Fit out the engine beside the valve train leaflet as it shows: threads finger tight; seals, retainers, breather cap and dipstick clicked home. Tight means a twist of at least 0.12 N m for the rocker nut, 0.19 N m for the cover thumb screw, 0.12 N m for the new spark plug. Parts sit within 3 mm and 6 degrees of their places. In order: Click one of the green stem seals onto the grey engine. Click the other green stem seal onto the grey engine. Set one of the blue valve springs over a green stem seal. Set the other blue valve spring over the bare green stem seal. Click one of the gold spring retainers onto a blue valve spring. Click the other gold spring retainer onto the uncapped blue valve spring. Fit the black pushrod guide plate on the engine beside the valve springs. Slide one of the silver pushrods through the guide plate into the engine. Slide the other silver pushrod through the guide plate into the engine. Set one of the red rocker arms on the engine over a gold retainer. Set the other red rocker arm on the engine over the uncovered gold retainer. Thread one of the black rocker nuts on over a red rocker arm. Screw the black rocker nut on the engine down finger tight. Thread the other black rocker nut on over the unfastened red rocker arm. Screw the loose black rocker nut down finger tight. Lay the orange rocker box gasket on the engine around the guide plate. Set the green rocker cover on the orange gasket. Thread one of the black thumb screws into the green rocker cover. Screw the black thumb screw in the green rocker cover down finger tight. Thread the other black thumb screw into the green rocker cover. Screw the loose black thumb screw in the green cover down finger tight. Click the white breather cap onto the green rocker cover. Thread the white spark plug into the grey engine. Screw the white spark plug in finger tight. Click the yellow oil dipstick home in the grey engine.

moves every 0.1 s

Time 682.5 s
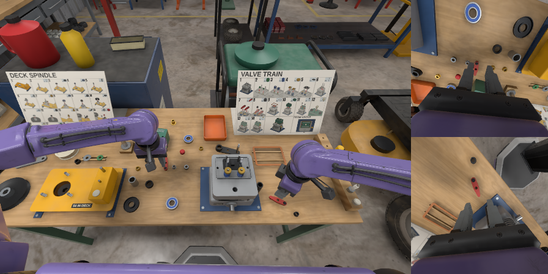C553 R567654306500600500447500415034e630565263 L457647330500600500400500493028e388571288

R519552496500484499500e501516501
R510538498e498509507
R504525499
R501515499
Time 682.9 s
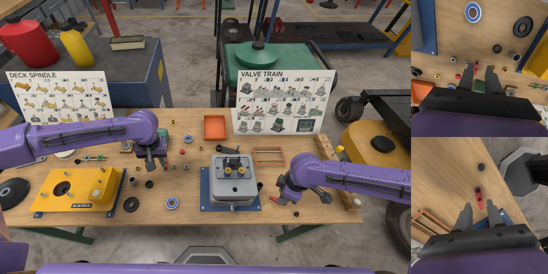C553 R571666306501600499456500410034e630569264 L457647329500600500400500493028e388571288

hold
R500504500
hold
hold
R500500500
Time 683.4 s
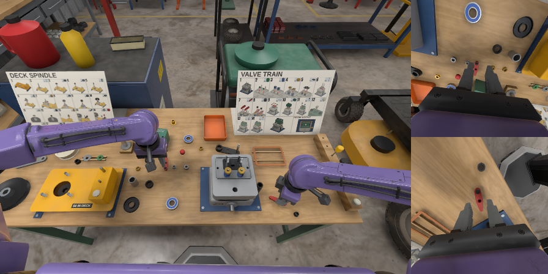C553 R571667306501600500456500410034e630569265 L457648329500600500400500493028e388571288

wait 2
R500508500
R500516501
R500523501
R499525500
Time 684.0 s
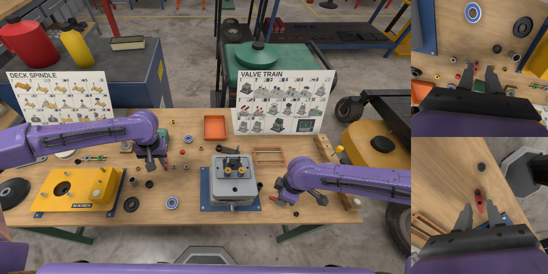C553 R571671306501600500456500410034e629570267 L457647330500600500400500493028e388571288

R500520500
R500514500
hold
R500503500
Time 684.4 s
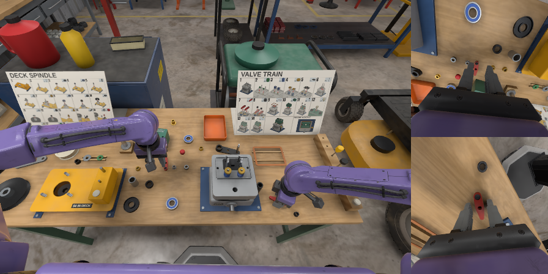C553 R571676306501600499456500410034e627571270 L457647330500600500400500493028e388571288

hold
R500500500500500501465
hold
hold
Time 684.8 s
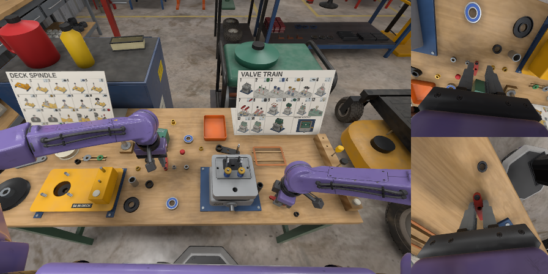C553 R571677306500600500456500410018e627571270 L457648330500600500400500493028e388571288

R500500500
hold
hold
R500490500500499500500
R499479500500496500500
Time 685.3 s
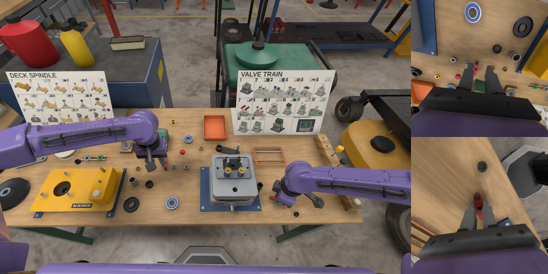C553 R571676306500600500457500410018e628571270 L457648329500600500400500493028e388571288

R496461502500491500500e508490483
R491448503500484500500e507489483
R484439506500477500500
R478436508500470499500
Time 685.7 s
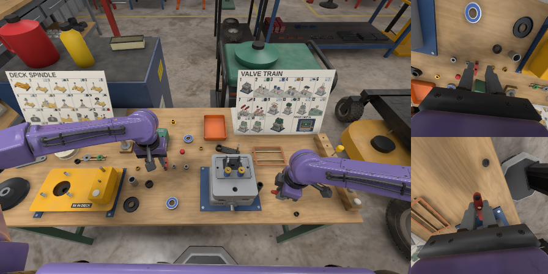C553 R568659307500600500473500404018e630567265 L457647330500600500400500493028e388570288

R472436511500464499500
R467438513500458499500
R463440515499451500500e483473525
R460442515499445500500e480475528
